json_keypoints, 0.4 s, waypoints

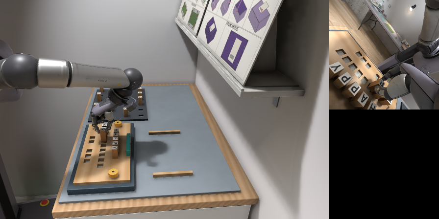R 412 -306 83, -3 2 -100, -99 15 3, 5, tips 13 26 104, 13 50 106, 6 38 53, -9 36 47. Base. Camera 389 -1061 552, 26 84 -47, 96 -28 3
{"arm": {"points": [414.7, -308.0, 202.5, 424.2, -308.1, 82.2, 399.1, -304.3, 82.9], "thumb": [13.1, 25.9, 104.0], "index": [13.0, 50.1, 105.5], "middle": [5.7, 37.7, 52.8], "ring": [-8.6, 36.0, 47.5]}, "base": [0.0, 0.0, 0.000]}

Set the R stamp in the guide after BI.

{"arm": {"points": [414.3, -307.8, 191.2, 421.2, -307.5, 71.0, 401.4, -304.5, 71.5], "thumb": [14.6, 39.5, 99.5], "index": [15.1, 35.8, 100.3], "ring": [-8.6, 35.2, 47.9]}}
